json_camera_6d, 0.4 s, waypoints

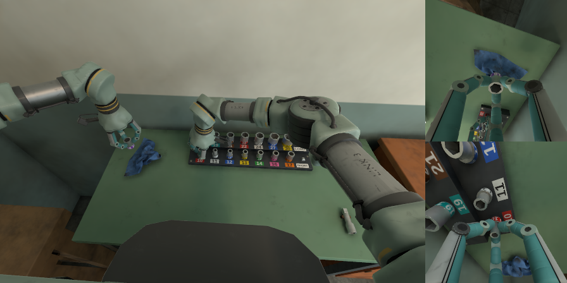R -46 41 751, -11 56 82, -77 48 -42, 8, tips 0 -11 144, 6 8 142, -13 7 146. L -299 -4 672, 0 63 78, -69 -56 46, 19, tips 0 16 145, 15 -9 145, -16 -9 145. Base. Camera 646, 0 -63 -77
{"right": {"position": [-0.046, 0.041, 0.751], "rotation": [0.627, 0.681, -0.377, -0.771, 0.476, -0.423], "gripper": 0.008, "thumb": [0.000, -0.011, 0.144], "index": [0.006, 0.008, 0.142], "middle": [-0.013, 0.007, 0.146]}, "left": {"position": [-0.299, -0.004, 0.672], "rotation": [-0.725, 0.534, -0.435, -0.689, -0.563, 0.456], "gripper": 0.019, "thumb": [0.000, 0.016, 0.145], "index": [0.015, -0.009, 0.145], "middle": [-0.016, -0.009, 0.145]}, "base": [0.000, 0.000, 0.000]}

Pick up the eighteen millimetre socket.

{"right": {"position": [-0.044, 0.039, 0.749], "rotation": [0.626, 0.675, -0.391, -0.774, 0.474, -0.421], "gripper": 0.042, "thumb": [0.000, 0.022, 0.118], "index": [-0.028, -0.016, 0.104], "middle": [0.028, -0.016, 0.101]}, "left": {"position": [-0.299, -0.005, 0.675], "rotation": [-0.725, 0.532, -0.437, -0.688, -0.563, 0.457], "gripper": 0.005, "thumb": [-0.001, -0.007, 0.132], "index": [-0.012, 0.007, 0.126], "middle": [0.014, 0.009, 0.122]}, "base": [0.000, 0.000, 0.000]}
